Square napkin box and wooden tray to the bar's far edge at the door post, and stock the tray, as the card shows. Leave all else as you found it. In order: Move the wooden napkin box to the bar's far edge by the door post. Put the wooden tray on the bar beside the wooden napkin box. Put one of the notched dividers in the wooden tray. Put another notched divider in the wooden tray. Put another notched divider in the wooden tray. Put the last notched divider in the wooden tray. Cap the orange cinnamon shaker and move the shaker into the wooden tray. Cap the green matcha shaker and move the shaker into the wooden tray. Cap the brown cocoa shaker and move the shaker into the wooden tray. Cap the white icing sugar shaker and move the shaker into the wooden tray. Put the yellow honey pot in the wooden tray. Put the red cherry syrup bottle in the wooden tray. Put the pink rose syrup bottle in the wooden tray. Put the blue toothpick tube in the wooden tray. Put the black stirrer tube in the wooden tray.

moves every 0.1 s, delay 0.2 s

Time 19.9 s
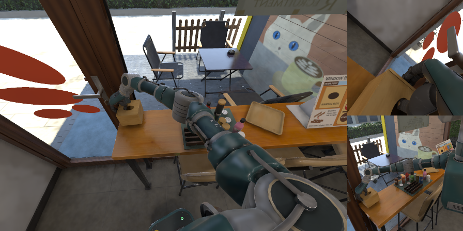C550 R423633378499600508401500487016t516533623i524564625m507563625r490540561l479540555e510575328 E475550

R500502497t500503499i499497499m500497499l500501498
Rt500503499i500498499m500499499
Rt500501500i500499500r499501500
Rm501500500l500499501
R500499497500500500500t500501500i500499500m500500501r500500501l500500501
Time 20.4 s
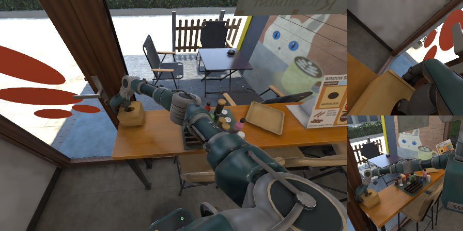C550 R423636378499600508401500487018t515529624i524563625m506562625r490541557l478541552e508576327 E475550

Rt500501500i500500499r501499500l501500500
Rt500500499i500501500m499501500l500500499
R500497499t500499500i500502500m500501500r500500499
R500489498t500498499i500503500m500502499
R500479498t500495500i500506500m500506500r500500501l500500501
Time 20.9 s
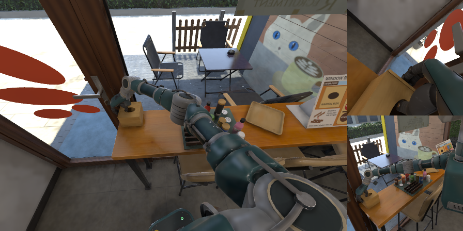C550 R423636378499600508401500487022t515527624i524564625m506564626r491541558l479541552e508576327 E475550

R500465498t500491500i500508500m500510500r500498503l501499504
R500454498t500492500i499508500m500510500r500499506l501499503
R500448495t500495500i500505500m500505500l501498503e508475509
R500449491t500500501i500502500l501498503e509475508
R501456482r500500502e514479508
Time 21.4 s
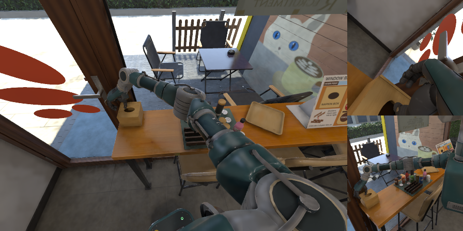C550 R423623378499600508401500487040t515518624i524573625m506574625r491540561l479540555e512571330 E475550

R502466472t500502500r500500502l500500502e520488506
R502480470
R502490475r499500502
R500498484499500500500l500500501
hold
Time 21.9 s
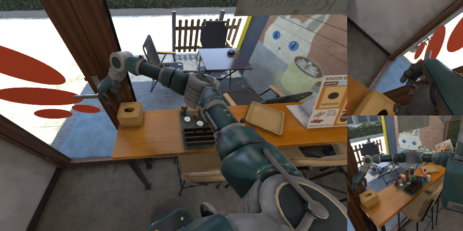C550 R424604369499600509401500488041t515519624i524575625m506575625r491540565l479539558e521563334 E475550

R499500498
hold
R500499498 B500500499
B499498490
B497493473
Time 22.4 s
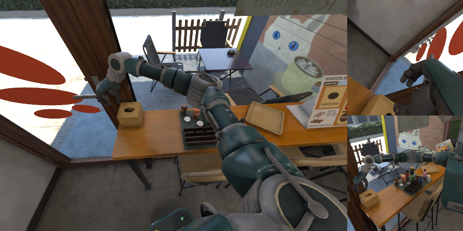C550 R424603365499600508401500488041t515519624i524575625m506575625r490540566l479539559e523563334 E475550

B495489455
B494487446
B494487447
B496490459
B498495479
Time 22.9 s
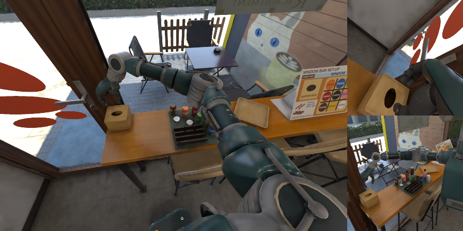C550 R425603365499600508401500488041t515519624i524575625m506575625r490540566l479539559e523563334 E475550

hold
hold
hold
hold
hold
